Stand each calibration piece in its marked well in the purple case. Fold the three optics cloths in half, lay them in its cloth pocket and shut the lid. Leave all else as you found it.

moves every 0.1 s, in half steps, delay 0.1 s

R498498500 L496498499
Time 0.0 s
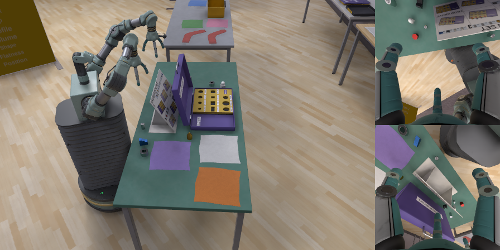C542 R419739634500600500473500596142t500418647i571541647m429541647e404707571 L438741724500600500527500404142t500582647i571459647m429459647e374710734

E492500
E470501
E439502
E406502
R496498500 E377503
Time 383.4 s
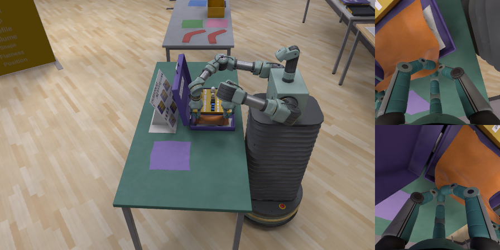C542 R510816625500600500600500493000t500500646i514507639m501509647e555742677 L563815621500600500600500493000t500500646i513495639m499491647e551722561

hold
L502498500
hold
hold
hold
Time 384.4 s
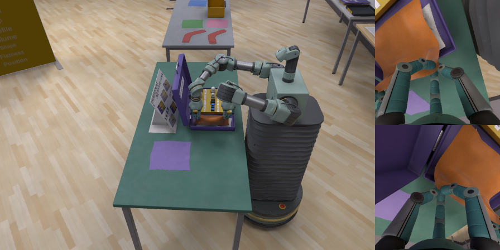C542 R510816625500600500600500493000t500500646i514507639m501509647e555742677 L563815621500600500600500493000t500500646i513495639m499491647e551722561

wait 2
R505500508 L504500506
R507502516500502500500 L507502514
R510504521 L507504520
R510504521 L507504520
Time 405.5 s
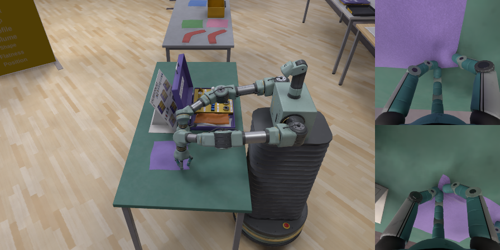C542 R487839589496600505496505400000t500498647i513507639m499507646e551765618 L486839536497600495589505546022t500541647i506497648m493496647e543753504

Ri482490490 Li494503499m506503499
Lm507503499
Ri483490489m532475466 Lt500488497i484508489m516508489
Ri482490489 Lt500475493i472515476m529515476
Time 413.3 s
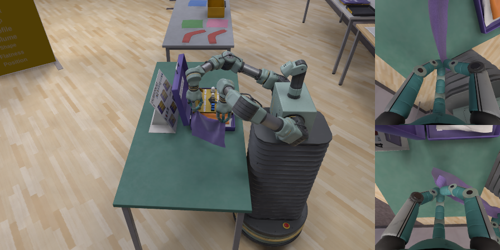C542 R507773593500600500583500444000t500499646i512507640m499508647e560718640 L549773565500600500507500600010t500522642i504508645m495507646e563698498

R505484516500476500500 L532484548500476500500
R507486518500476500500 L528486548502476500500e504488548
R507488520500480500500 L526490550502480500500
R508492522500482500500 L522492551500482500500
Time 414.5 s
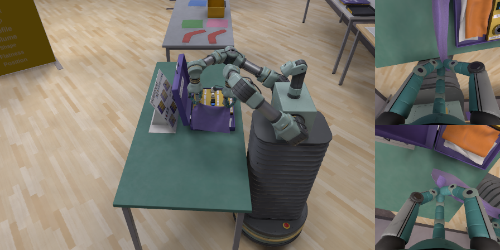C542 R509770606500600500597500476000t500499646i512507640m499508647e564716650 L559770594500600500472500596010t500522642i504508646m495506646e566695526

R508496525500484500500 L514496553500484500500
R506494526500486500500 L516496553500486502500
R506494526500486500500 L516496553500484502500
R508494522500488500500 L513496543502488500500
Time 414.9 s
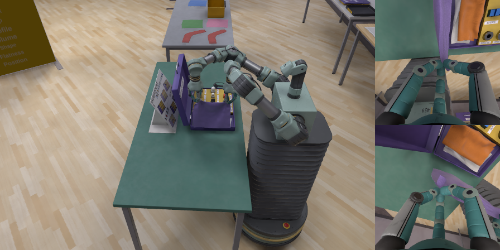C542 R510770612500600500599500486000t500499646i512507640m499508647e566715654 L562770605500600500462500593010t500522642i504508646m495506646e568695536

R505496512502492500500 L508496523502492500500
hold
R502498496
R504498496500500500500
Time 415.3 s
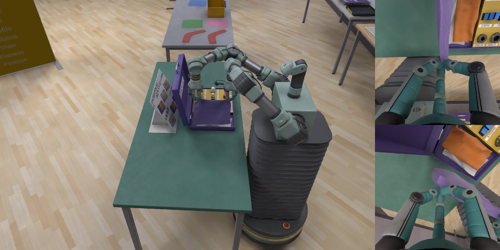C542 R510770614500600500599500489000t500499646i512507640m499508647e567715655 L562770608500600500459500591010t500521642i504508646m495506646e569696539

hold
hold
hold
hold
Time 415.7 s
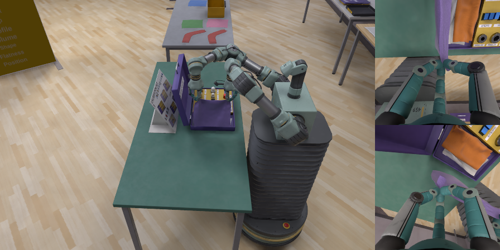C542 R510770614500600500599500489000t500499646i512507640m499508647e567715655 L562770608500600500459500591010t500521642i504508646m495506646e569696539

L502498496
R502496496
hold
hold
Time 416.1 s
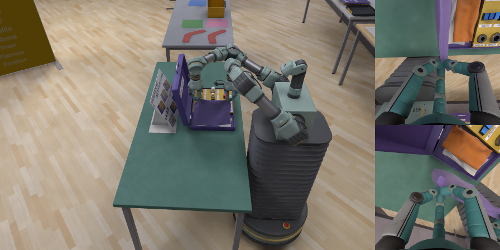C542 R510770613500600500599500489000t500499646i512507640m499508647e567715655 L562770608500600500459500591010t500521642i504508646m495506646e569696539

hold
hold
hold
hold
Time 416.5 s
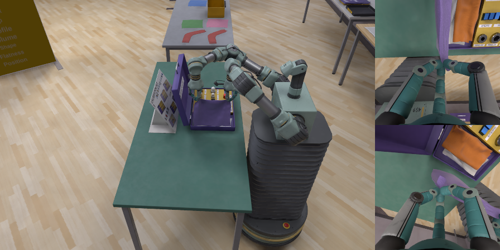C542 R510770614500600500599500489000t500499646i512507640m499508647e567715655 L562770608500600500459500591010t500521642i504508646m495506646e569696539

hold
hold
hold
hold
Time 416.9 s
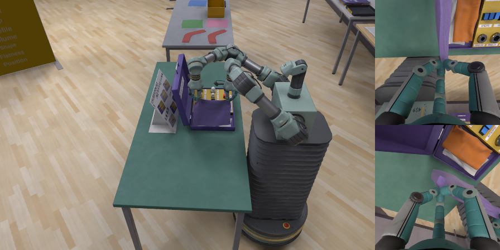C542 R510770613500600500599500489000t500499646i512507640m499508647e567715655 L562770608500600500459500591010t500521642i504508646m495506646e569696539

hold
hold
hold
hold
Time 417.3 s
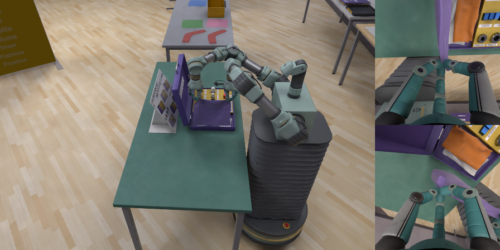C542 R510770614500600500599500489000t500499646i512507640m499508647e567715655 L562770608500600500459500591010t500521642i504508646m495506646e569696539

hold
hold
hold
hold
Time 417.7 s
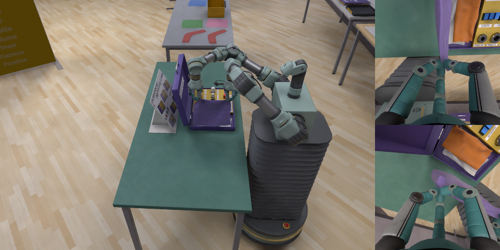C542 R510770614500600500599500489000t500499646i512507640m499508647e567715655 L562770608500600500459500591010t500521642i504508646m495506646e569696539

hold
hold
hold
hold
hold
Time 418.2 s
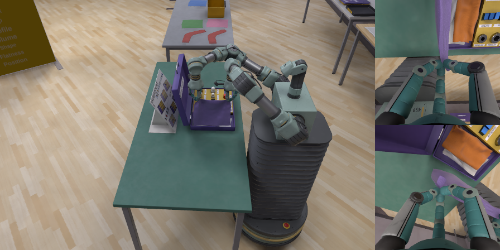C542 R510770614500600500599500489000t500499646i512507640m499508647e567715655 L562770608500600500459500591010t500521642i504508646m495506646e569696539

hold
B500498500
B500490500
B500477500
L504500506498500500500 B500464500
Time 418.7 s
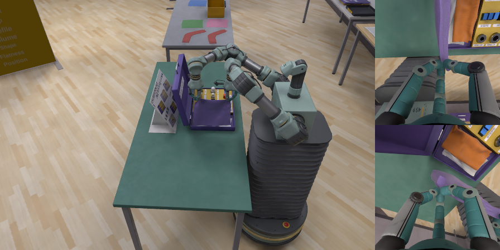C542 R510769616500600501599500489000t500499646i512507640m499508647e567715660 L562769610500600501459499591010t500521642i504508646m495506646e569696543

B500454500
L503500514 B500448500
B500446500
B500449500
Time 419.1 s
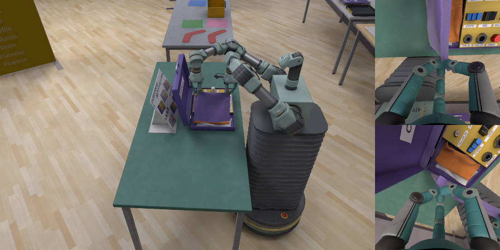C542 R512770640500600500599500489000t500499646i512507640m499508647e569715681 L564770634500600499459500591010t500521642i504508646m495506646e571696565

B500456500
B500466500
L503496488 B500479500
B500492500
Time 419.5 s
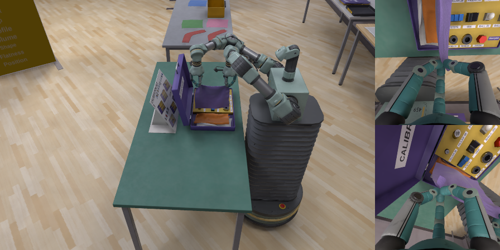C542 R513770655500600500599500489000t500499646i512507640m499508647e569715695 L565770649500600499459501591010t500521642i504508646m495506646e572696579

hold
hold
hold
hold
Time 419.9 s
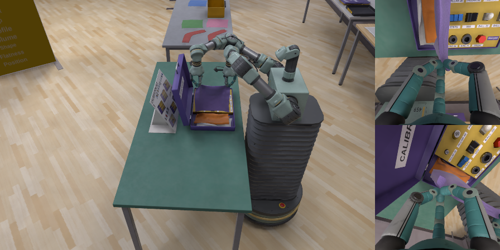C542 R513769653500600500599500490000t500499646i512507640m499508647e570715696 L565769647500600500459500591010t500521642i504508646m495506646e572696580

hold
hold
hold
hold
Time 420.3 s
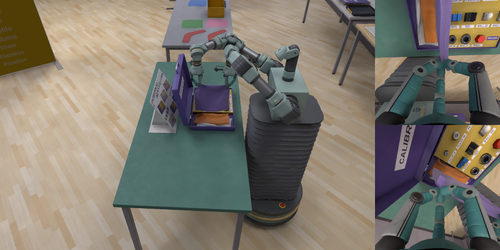C542 R513770655500600500599500489000t500499646i512507640m499508647e570715696 L565770649500600500459500591010t500521642i504508646m495506646e572696580

hold
hold
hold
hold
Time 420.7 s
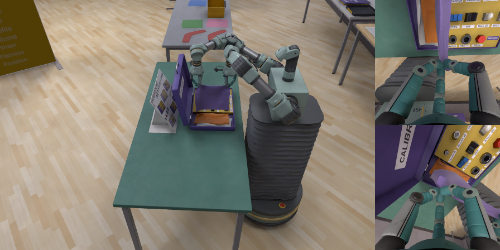C542 R513770654500600500599500489000t500499646i512507640m499508647e570715696 L565770649500600500459500591010t500521642i504508646m495506646e572696580

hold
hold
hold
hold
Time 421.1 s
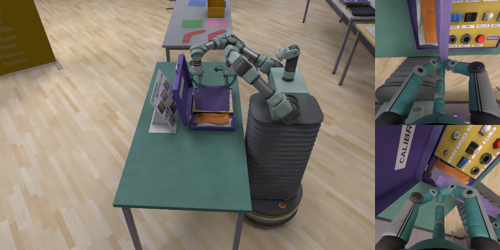C542 R513770654500600500599500489000t500499646i512507640m499508647e570715696 L565770649500600500459500591010t500521642i504508646m495506646e572696580

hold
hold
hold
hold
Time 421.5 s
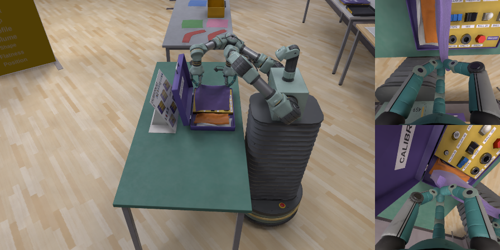C542 R513770654500600500599500489000t500499646i512507640m499508647e570715696 L565770649500600500459500591010t500521642i504508646m495506646e572696580

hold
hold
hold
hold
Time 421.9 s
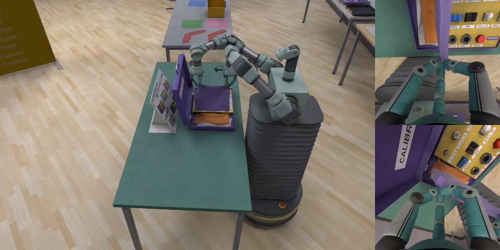C542 R513770654500600500599500489000t500499646i512507640m499508647e570715696 L565770649500600500459500591010t500521642i504508646m495506646e572696580

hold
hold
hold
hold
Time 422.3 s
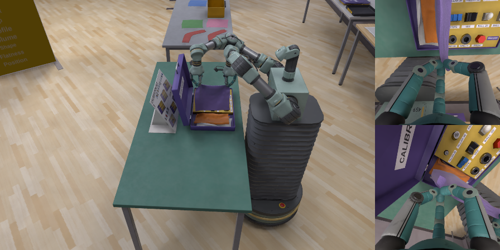C542 R513770654500600500599500489000t500499646i512507640m499508647e570715696 L565770649500600500459500591010t500521642i504508646m495506646e572696580

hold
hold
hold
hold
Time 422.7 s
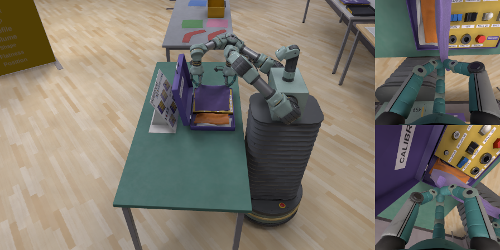C542 R513770654500600500599500489000t500499646i512507640m499508647e570715696 L565770649500600500459500591010t500521642i504508646m495506646e572696580

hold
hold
R504506500 L502506498
R504516502 L502516500
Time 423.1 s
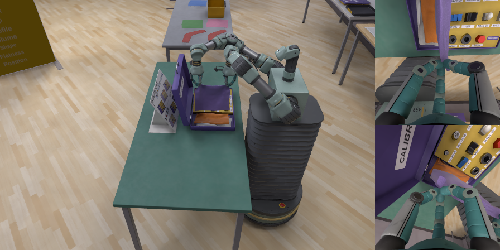C542 R513770655500600500599500489000t500499646i512507640m499508647e570715696 L565770649500600500459500591010t500521642i504508646m495506646e572696580

R502524502 L504524500
R502524504 L502526500
R502524504500498500500 L502524500
R504524502 L502524500
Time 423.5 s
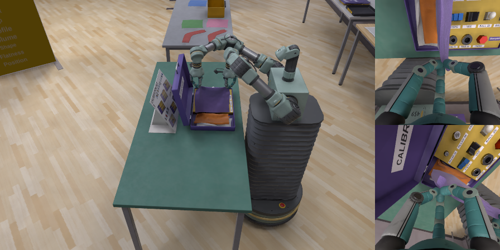C542 R513775656500600500599500490000t500499646i512507640m499508647e569718698 L565775649500600500459500591010t500521642i504508646m495506646e570698581

R504522502 L504522502500498500500
R504522502 L504524500
R504524504 L504524500
R504524504 L502524500
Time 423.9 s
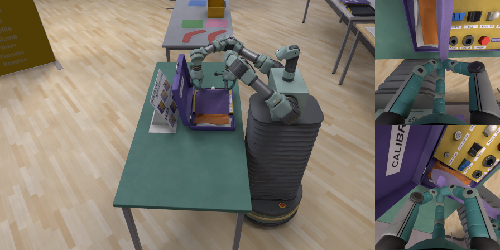C542 R513780656500600500600500490000t500499646i512507640m499508647e569721700 L565780650500600499458501591010t500521642i504508646m495506646e569701582

R502524504 L502522502
R502522502 L502524502
R502524502500498500500 L502524500
R502522502 L502524498
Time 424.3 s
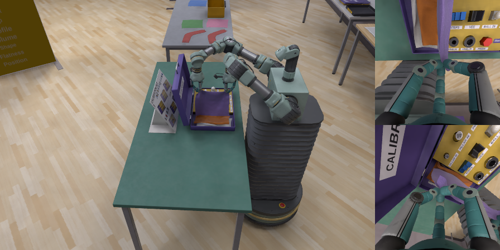C542 R513785657500600500600500491000t500499646i512507640m499508647e568724701 L565785650500600499458501591010t500521642i504508646m495506646e567703584

R502522494 L503520490
R503520482 L503520484502498500500
R502518474 L500518476
R502516472 L500518474
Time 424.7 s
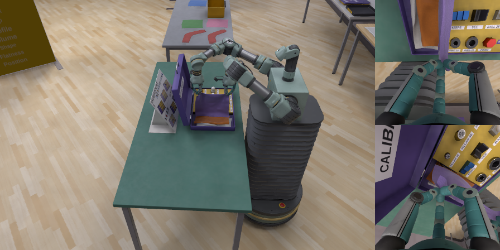C542 R513789655500600500600500491000t500499646i512507640m499508646e567726701 L565789648500600500458500591010t500521642i504508646m495506646e566705582

R500518474 L500518474
R500518476 L502518476
R502518476 L500518476
R502518476 L500518476
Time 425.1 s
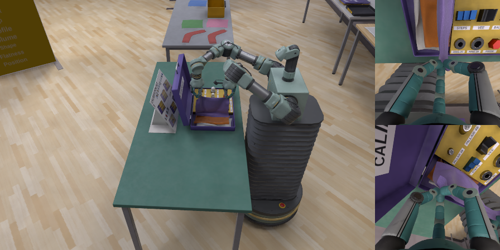C542 R513793651500600500600500491000t500499646i512507640m499508646e565728698 L565793644500600500458500591010t500521642i504508646m495506646e564706579

R500518474 L500518476
R500518474 L500518476
R500518474 L500518474
R502518476500498502500 L500518476
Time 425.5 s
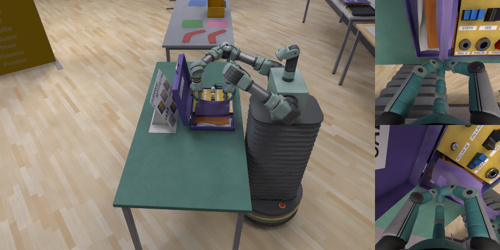C542 R513797647500600500600500491000t500499646i512507640m499508646e563731695 L565797640500600500458500591010t500521642i504508646m495506646e562707576

R500518476 L502518476
R502518476 L502518476
R502518474 L502520474
R502518474 L500520474
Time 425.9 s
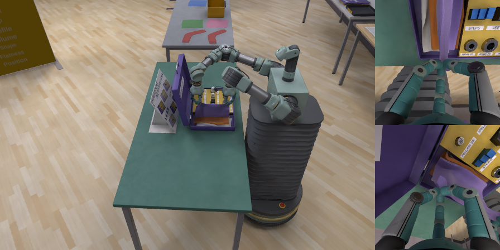C542 R512801642500600500600500492000t500499646i512507640m499508646e561733693 L565801636500600500458500591010t500521642i504508646m495506646e560709573

R500518474 L500518476500498500500
R500518476 L500518476
R500518476 L500518476
R500518476 L500518476
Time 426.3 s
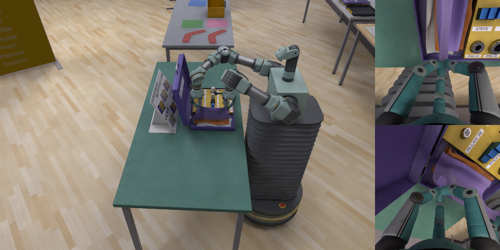C542 R512805638500600500600500492000t500499646i512507640m499508646e560736690 L564805631500600500457500590010t500521642i504508646m495506646e559710571

R500518476 L500518476
R502518474 L502518474
R502518474 L500518476
R500518476 L500518476
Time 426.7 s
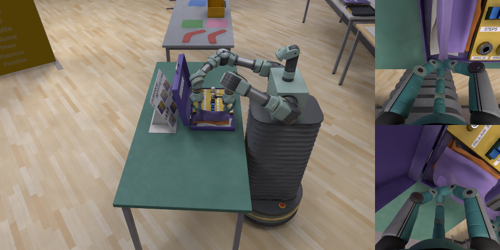C542 R512808634500600500600500492000t500499646i512507640m499508646e558738686 L564808627500600500457500590010t500521642i504508646m495506646e557712568

R500518476 L500518476
R500518476 L500520476
R502518476500498500500 L500520476
R502518476 L500518476
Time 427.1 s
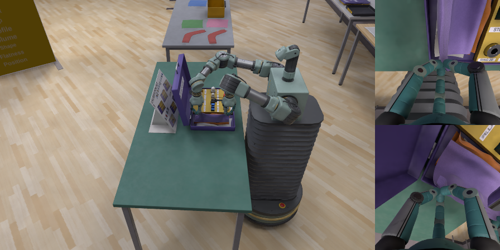C542 R511812629500600500600500492000t500499646i512507640m499508646e557741682 L564812623500600500457500590010t500521642i504508646m495506646e556714565

R502518476 L500518476e495506490
R500516478 L502516478e495508492
R501510484 L501510486
hold
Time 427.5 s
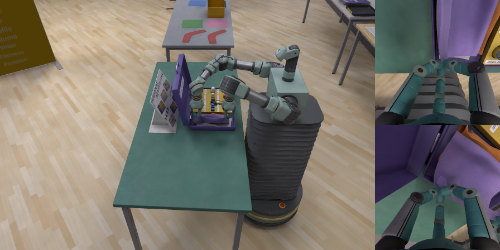C542 R511816625500600500600500493000t500499646i512507640m499508646e555743679 L563816619500600500457500590010t500521642i504508646m495506646e555714564

hold
L504498500
hold
hold
R502492504 L502492504
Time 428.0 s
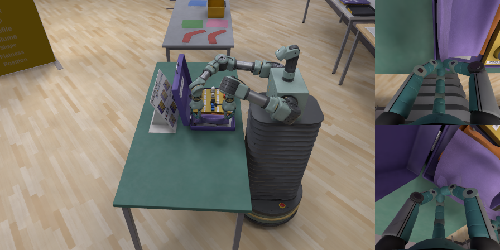C542 R511816625500600500600500493000t500499646i512507640m499508646e555744679 L563816619500600500457500590010t500521642i504508646m495506646e555714563

R503486508 L503486508
R503478516 L503478514
R503472520 L503474518
R504468522 L503470520
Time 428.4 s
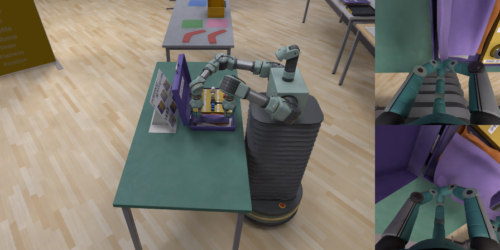C542 R511813628500600500600500493000t500499646i512507640m499508646e556741681 L563813621500600500457500590010t500521642i504508646m495506646e556713564

R504468522 L504468522500498500500
R506468522 L504468522
R505468520 L503468520
R505468520 L504468522
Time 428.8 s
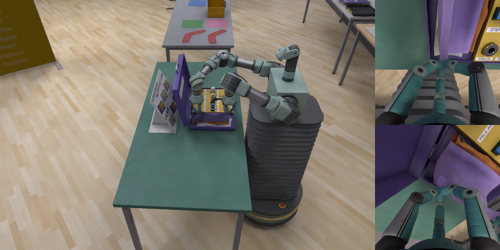C542 R512807632500600500600500493000t500499646i512507640m499508646e558738685 L564807626500600500456500590010t500521642i504508646m495506646e558710566

R504466522 L505470520
R504466522 L504470522
R504468522 L503470520
R504468522 L503468520
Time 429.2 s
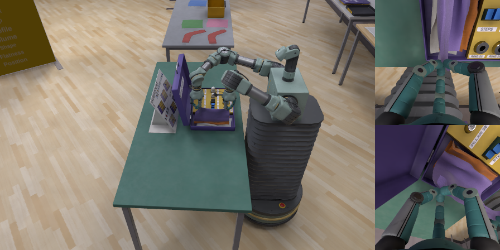C542 R512802636500600500600500493000t500499646i512507640m499508646e559734688 L564802630500600500456500590010t500521642i504508646m495506646e559708569

R504468522 L503468520
R505468520 L505468520
R504468522 L504470522500500502500
R504470522 L506470522
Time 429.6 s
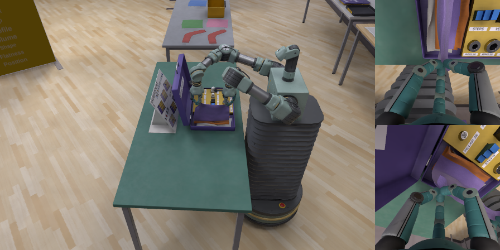C542 R512796640500600500600500493000t500499646i512507640m499508646e561731691 L564797634500600500456500590010t500521642i504508646m495506646e561706571

R504470524 L504470522
R506470524 L504470522
R504470524 L504472524
R504472524 L504472524
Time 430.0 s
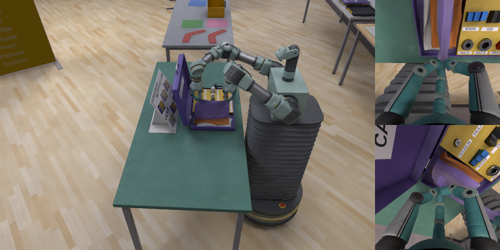C542 R512791645500600500600500493000t500499646i512507640m499508646e563727694 L565792638500600500456500590010t500521642i504508646m495506646e563704574

R504472526 L504474524
R506474526 L504472524
R506474526 L506474526
R504472526 L506474526
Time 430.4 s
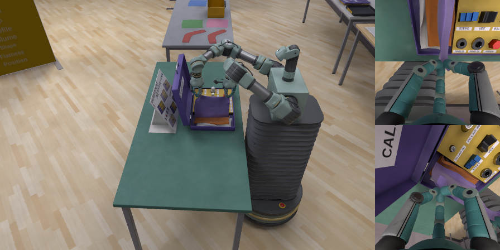C542 R513787650500600500600500493000t500499646i512507640m499508646e566725697 L565787643500600500456500590010t500521642i504508646m495506646e566702578

R504472526 L504474524
R504474526502502500500 L504474524
R504478526 L504476526
R504484528 L504482528
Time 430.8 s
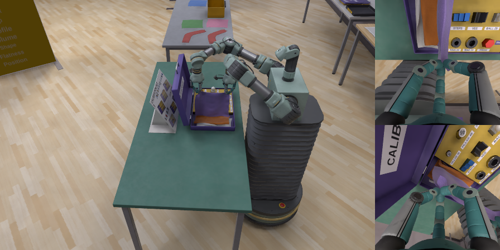C542 R513782655500600500600500492000t500499646i512507640m499508646e568722700 L565783648499600500456500590010t500521642i504508646m495506646e568701581

R506490530 L504488528
R506496530 L504496526
R506498526 L504500524
R503500518 L505502516
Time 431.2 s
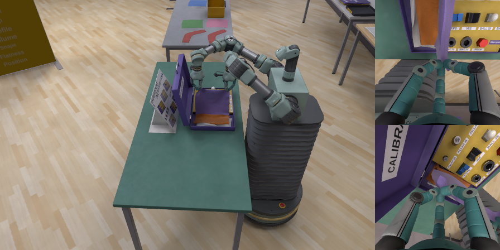C542 R514782661500600500600500492000t500499646i512507640m499508646e570722703 L566782654500600500456500590010t500521642i504508646m495506646e569702586

R503498510 L503500510
R502498504 L502498504
hold
hold
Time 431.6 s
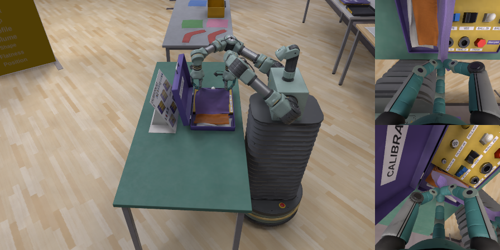C542 R514782663500600500600500492000t500499646i512507640m499508646e571722704 L566782656500600500456500590010t500521642i504508646m495506646e569703588

hold
hold
hold
R502496496
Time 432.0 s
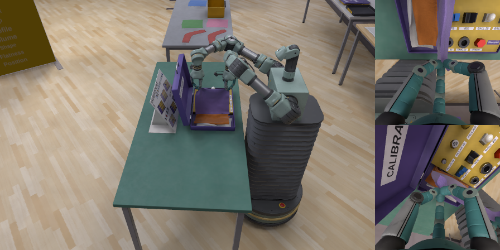C542 R514782663500600500600500492000t500499646i512507640m499508646e571722704 L566782656499600500456500590010t500521642i504508646m495506646e570703588

R502496494
hold
hold
hold
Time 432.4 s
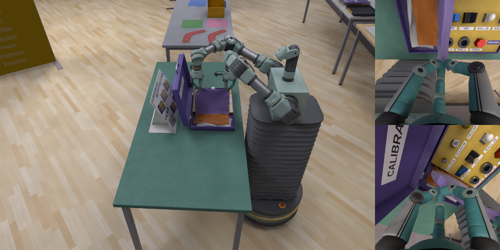C542 R513782663500600500600500492000t500499646i512507640m499508646e571722704 L566782656499600500456500590010t500521642i504508646m495506646e570703588

hold
R504502498 L504502498
R504506498 L504508496
R504510496 L502512496
R502510496500498498500 L502510496
R502510496 L502510496
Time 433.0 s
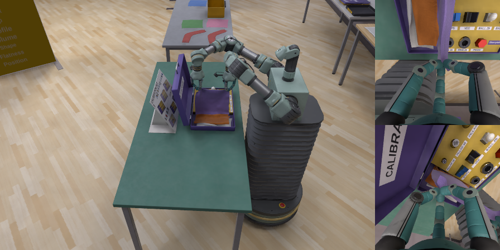C542 R514784662500600500600500493000t500499646i512507640m499508646e570723704 L566784655499600500456500590010t500521642i504508646m495506646e569704588

R504510496 L502510496
R504510496 L502512496500500498500
R504508496 L504510496
R501506492 L504508494
